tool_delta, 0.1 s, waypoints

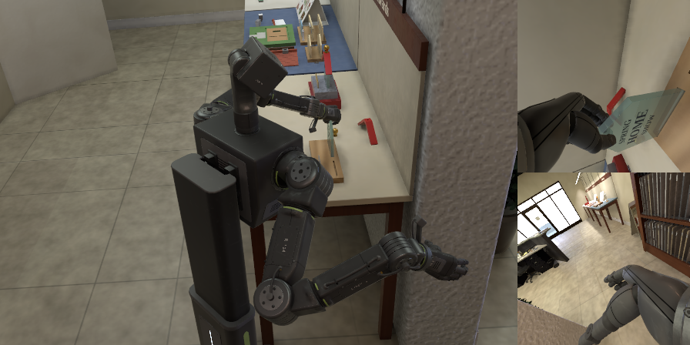R 388 932 995, 35 47 81, 80 30 -52, 81, tips 13 -10 103, 18 89 104, 3 90 105, -11 90 102, -24 88 86. L 217 1085 1973, -1 69 72, -100 -1 -1, 9, tips 13 -25 105, 21 -47 106, 6 -47 106, -9 -34 55, -18 -32 50. Base. Camera 1246, -4 55 83, 100 7 0

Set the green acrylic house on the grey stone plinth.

R500499500500500500500 L478500479500500500491t502480493i498506496m499508495r500500498l501500498 B500500500
